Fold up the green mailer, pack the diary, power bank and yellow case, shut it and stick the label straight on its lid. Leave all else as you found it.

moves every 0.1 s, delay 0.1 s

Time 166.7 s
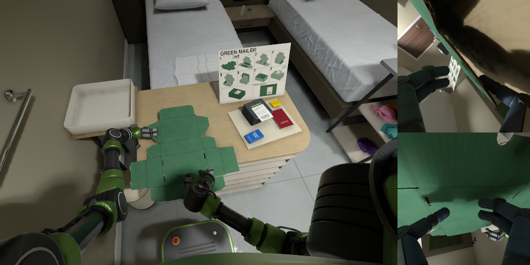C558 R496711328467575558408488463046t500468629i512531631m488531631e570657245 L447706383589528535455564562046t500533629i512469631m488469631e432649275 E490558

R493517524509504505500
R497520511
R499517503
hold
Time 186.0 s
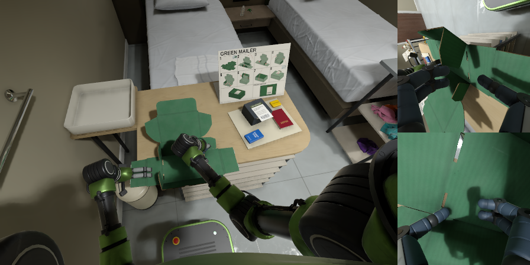C558 R500718348499600505418502443046t500468629i512531630m488531631e542657270 L441702315574559531436576509046t500532630i512469631m488469631e454657222 E490558

Ri500514507 L472534461514484483500
L483546476
Rt500495502 L492542496503496497500
L496526511
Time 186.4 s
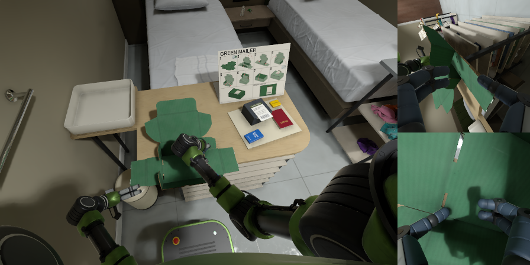C558 R500717348499600505418502443046t500468630i512531630m488531631e541657270 L433714306577542549447584511046t500532630i512469631m488469631e462656221 E490558

L496510521
L497501525
L499485521497501504500
Ri500515506 L503468514493503507500
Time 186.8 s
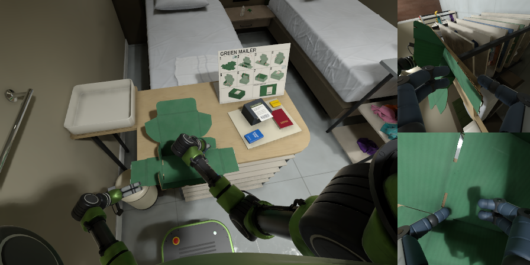C558 R500718348499600505418502443046t500468629i512531630m488531631e542657270 L432716313576543548446583511046t500532630i512469631m488469631e458657224 E490558

L508454509490504511500
L514449508488504513500
L522450508488505515500t500500499
Ri500515507 L528453508489505515500t500500499
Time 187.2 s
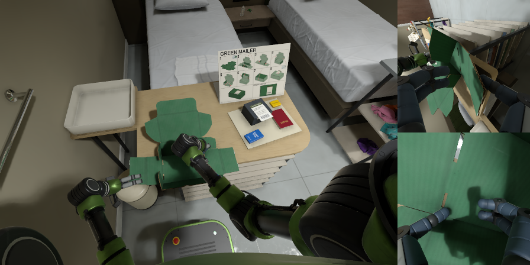C558 R500718348499600505418502443046t500468629i512531630m488531631e541657270 L436701315571559539435575504046t500532630i512469631m488469631e455657221 E490558

L535458508491504515500
L541463508495503515500
L546470508497502515500
Ri500516507 L549477507499502515500
